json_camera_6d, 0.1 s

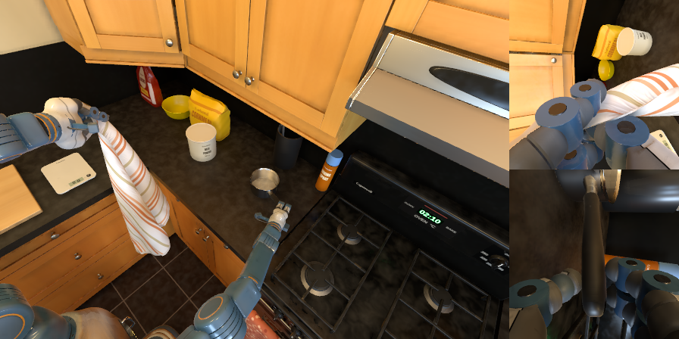R 116 174 1026, 36 -39 85, 26 -83 -49, 20, tips 0 -22 116, 15 19 118, -15 22 118. L -392 -126 597, 16 -36 92, 1 93 37, 0, tips 0 -3 112, 24 1 114, -24 3 113. Camera 1870, 8 -67 -74
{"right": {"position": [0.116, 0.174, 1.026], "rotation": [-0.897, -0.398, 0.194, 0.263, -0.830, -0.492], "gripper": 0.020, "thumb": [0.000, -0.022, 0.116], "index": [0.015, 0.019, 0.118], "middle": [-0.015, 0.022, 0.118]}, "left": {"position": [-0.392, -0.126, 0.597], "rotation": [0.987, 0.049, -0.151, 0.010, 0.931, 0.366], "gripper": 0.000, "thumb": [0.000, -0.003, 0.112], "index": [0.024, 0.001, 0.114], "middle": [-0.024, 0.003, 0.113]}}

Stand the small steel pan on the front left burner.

{"right": {"position": [0.116, 0.175, 1.027], "rotation": [-0.897, -0.398, 0.193, 0.263, -0.830, -0.491], "gripper": 0.002, "thumb": [0.000, -0.021, 0.115], "index": [0.015, 0.012, 0.118], "middle": [-0.015, 0.022, 0.117]}, "left": {"position": [-0.392, -0.126, 0.596], "rotation": [0.987, 0.049, -0.151, 0.010, 0.931, 0.366], "gripper": 0.000, "thumb": [0.000, -0.014, 0.102], "index": [0.016, 0.011, 0.108], "middle": [-0.016, 0.011, 0.108]}}
